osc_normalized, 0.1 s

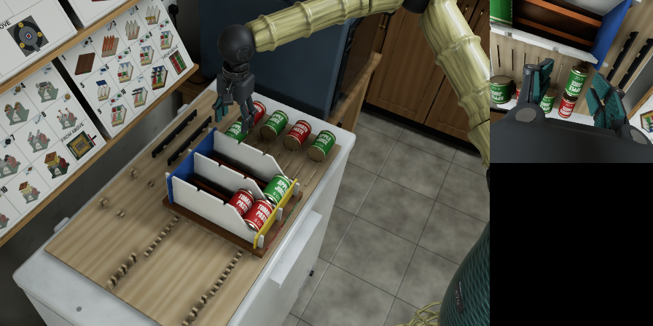R 722 -420 1020, 0 0 -100, 92 -39 0, 67. Camera 600 485 1884, 6 -66 -75, -99 -14 4

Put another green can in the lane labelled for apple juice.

[0.012, -0.085, -0.086, 0.000, 0.000, 0.000, -0.20]
